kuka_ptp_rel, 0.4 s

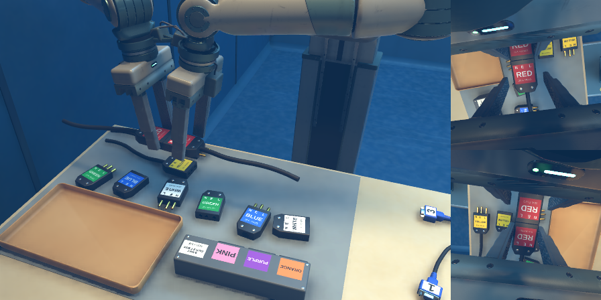R joints 84 44 -83 99 -89 87 144, 627 -221 140, 0 15 -99, 100 1 0, 50. L joints 92 -1 -94 74 -86 78 166, 625 -158 143, 1 -14 -99, -100 -2 -1, 76. Torso joints 747. Base. Camera 1201 186 588, -74 -34 -57, -42 91 0

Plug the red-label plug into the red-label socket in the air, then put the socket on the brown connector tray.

R: GRIP(39.7)
L: PTP_REL {A1 1.17, A2 1.27, A3 0.25, A4 1.46, A5 0.57, A6 1.11, A7 0.19}
